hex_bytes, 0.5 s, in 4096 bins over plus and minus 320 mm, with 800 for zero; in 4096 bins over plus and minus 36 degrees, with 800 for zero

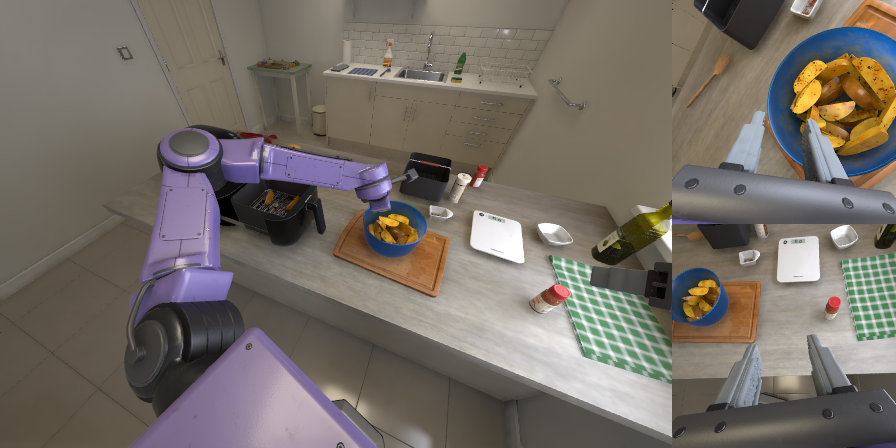R 398 274 153, 18 76 62, 96 0 -28, 50. L 143 442 526, 32 75 57, 12 57 -82, 42. Base. Head 38 46. Camera 645, 0 72 69, 100 0 0

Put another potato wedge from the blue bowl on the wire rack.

80080080080080080077F84D8228B767E9B9BBC8EA800800800800800
